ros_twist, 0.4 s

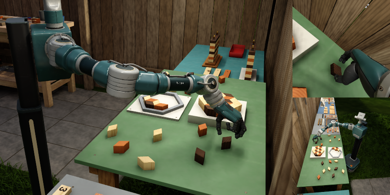R 626 -516 60, 0 0 -100, 81 -59 0, 49, tips 15 15 124, 23 79 125, 7 79 125, -10 40 66, -22 39 59. Base. Camera -20 -1319 650, 32 85 -41, 94 -35 1

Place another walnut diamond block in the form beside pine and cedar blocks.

twist: {linear: {x: -0.001, y: 0.001, z: -0.039}, angular: {x: 0.00, y: 0.00, z: 0.00}}
gripper: {position: 0.037}
thumb: {thumb_x: 0.001, thumb_y: 0.019, thumb_z: 0.000}
index: {index_x: 0.000, index_y: -0.020, index_z: 0.000}
middle: {middle_x: 0.000, middle_y: -0.021, middle_z: 0.000}
ring: {ring_x: 0.000, ring_y: 0.000, ring_z: 0.000}
little: {little_x: 0.000, little_y: 0.000, little_z: 0.000}
cmd_vel: {linear: {x: 0.000, y: 0.000}, angular: {z: 0.000}}
